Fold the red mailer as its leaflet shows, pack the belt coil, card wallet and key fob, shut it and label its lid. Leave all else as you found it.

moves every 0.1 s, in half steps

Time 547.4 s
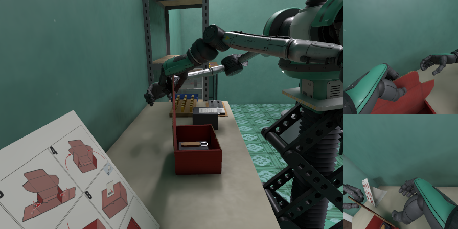C518 R485549476514526404401500486052t515513624i521580625m504580625r487581621l473583609e577531563 L498532438487589544596522483001t515464625i521447626m504448625r487445622l472442609e582508348

R504498461 Lt501483493i499510496m500504498r500509500l501509500
R505500462500500497500 Lt504468484i498519492m500507496
R511500476 Lt506459475i498526487m500511494
R519500492 Lt505461476i497526486
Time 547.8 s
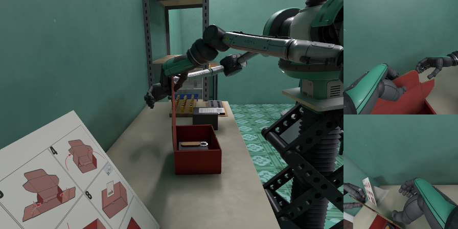C518 R485549469514526404401502486052t515513624i521580625m504580625r487581621l473583609e575531562 L498532438487589544596522483000t516460623i522447626m504450624r487452622l472451609e582508348

R523500502 L501496502500498500500t505461476i496528485m502511494r502507496
R523500502 L501496502500496500500t505462477
R523498499 L500498500500494500500
R523498497t499500500 L502498499498494501500r501506497
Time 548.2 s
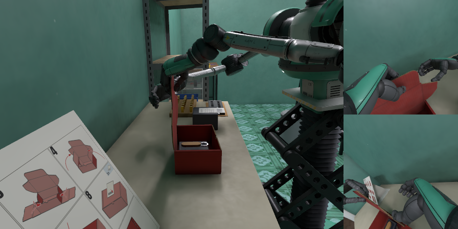C518 R490549469514526404401502486051t515514624i521580625m504580625r487581621l473583609e578531565 L498532439486589544596522486000t516460623i521448626m502450624r488453622l473451609e582508348

R525498495e510492515 L502498499498492501500
R526498491e507490515 L500498500500492500500
R527500488t500498501 L500498500500490500500i497526486l501502499
R527500483t500497501 L501498502500490500500e497496500
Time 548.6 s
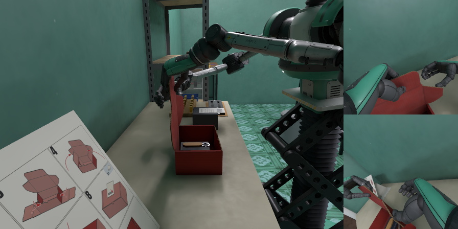C518 R495549467514526404401502486049t515516624i521580625m504580625r487581621l473583609e580529568 L498532438483589543597522491000t516460623i521449626m502450624r487452622l472451609e582508348

R525500477t500496501 L501498502500492500500
R524498473 Lm503512493
R522500469t500496500
R517500468t500496500
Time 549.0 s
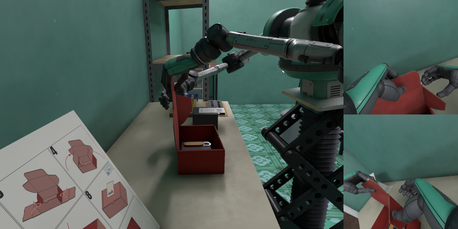C518 R500549462514526404401502486051t515514625i521580625m504580625r487581621l473583609e579528568 L498532438482589542597522494000t516461623i521449626m506450625r487452622l473451609e582507349

R512498464t500496500 L498498501500500500500t504461476m499511494
R506498464 L498498501500504500500
R501500466 L500498500501508502500
R497500468 L500498500501508502500
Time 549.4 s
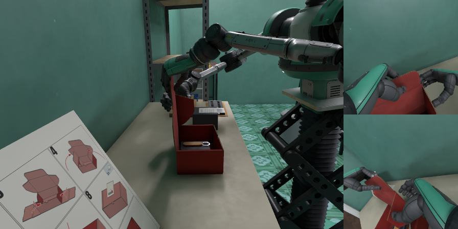C518 R502548455515526404401502485054t514511625i521580625m504580625r487581621l473583609e575526566 L498532438484589543597522491000t516460623i522448626m508450625r487452622l473451609e582507348

R498500478
Rt501500499
Rt501501499 L501498502500500500500
hold
